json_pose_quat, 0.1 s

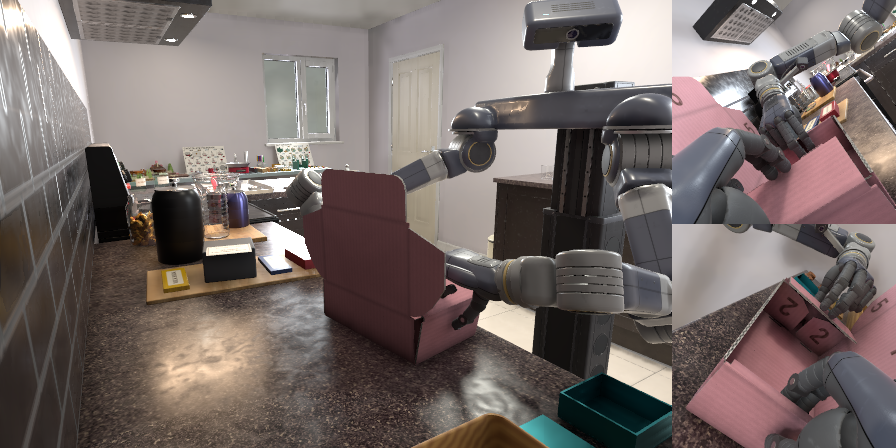R 559 -47 45, 0 19 -98, -16 97 19, 4, tips 16 37 123, 24 56 124, 6 57 123, -10 43 55, -22 42 51. L 525 164 80, 9 -60 -79, -15 78 -61, 71, tips 14 -4 124, 24 -89 126, 6 -91 126, -10 -40 66, -21 -39 60. Base. Camera 974 643 350, -47 -86 -22, -88 48 -2
{"right": {"position": [0.559, -0.047, 0.045], "rotation": [0.008, -0.082, 0.992, 0.094], "gripper": 0.004, "thumb": [0.016, 0.037, 0.123], "index": [0.024, 0.056, 0.124], "middle": [0.006, 0.057, 0.123], "ring": [-0.010, 0.043, 0.055], "little": [-0.022, 0.042, 0.051]}, "left": {"position": [0.525, 0.164, 0.080], "rotation": [0.018, -0.085, 0.943, -0.322], "gripper": 0.071, "thumb": [0.014, -0.004, 0.124], "index": [0.024, -0.089, 0.126], "middle": [0.006, -0.091, 0.126], "ring": [-0.010, -0.040, 0.066], "little": [-0.021, -0.039, 0.060]}, "base": [0.000, 0.000, 0.000]}

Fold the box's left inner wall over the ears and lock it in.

{"right": {"position": [0.559, -0.046, 0.034], "rotation": [-0.005, -0.081, 0.993, 0.089], "gripper": 0.000, "thumb": [0.020, 0.071, 0.106], "index": [0.021, 0.042, 0.117], "middle": [0.005, 0.045, 0.116], "ring": [-0.010, 0.043, 0.057], "little": [-0.021, 0.042, 0.052]}, "left": {"position": [0.526, 0.157, 0.074], "rotation": [0.020, -0.075, 0.958, -0.276], "gripper": 0.053, "thumb": [0.015, -0.013, 0.124], "index": [0.024, -0.087, 0.126], "middle": [0.007, -0.087, 0.125], "ring": [-0.010, -0.040, 0.064], "little": [-0.021, -0.039, 0.057]}}
